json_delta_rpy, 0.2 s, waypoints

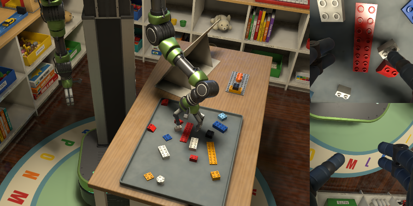R -78 -252 627, 38 8 -92, 90 19 39, 45, tips 0 -32 145, 12 30 147, -12 30 147. L 358 357 839, 1 2 -100, -39 -92 -2, 71, tips 0 45 146, 12 -44 147, -12 -44 146. Base. Camera 1532 134 1989, -76 5 -65, 5 100 1

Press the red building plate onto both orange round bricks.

{"right": {"position": {"x": 0.1, "y": -0.1, "z": 0.0}, "rotation": {"roll": 0.1, "pitch": -0.3, "yaw": -0.1}, "thumb": {"thumb_x": 0.0, "thumb_y": -0.8, "thumb_z": -0.2}, "index": {"index_x": 0.0, "index_y": 0.3, "index_z": 0.1}, "middle": {"middle_x": 0.0, "middle_y": 0.3, "middle_z": 0.1}}, "left": {"position": {"x": 0.5, "y": 3.3, "z": 3.0}, "thumb": {"thumb_x": 0.0, "thumb_y": 0.3, "thumb_z": 0.0}, "index": {"index_x": 0.0, "index_y": -0.6, "index_z": 0.0}, "middle": {"middle_x": 0.0, "middle_y": -0.4, "middle_z": 0.0}}, "base": {"forward": -0.9, "left": -0.3, "turn_left": 0.0}}
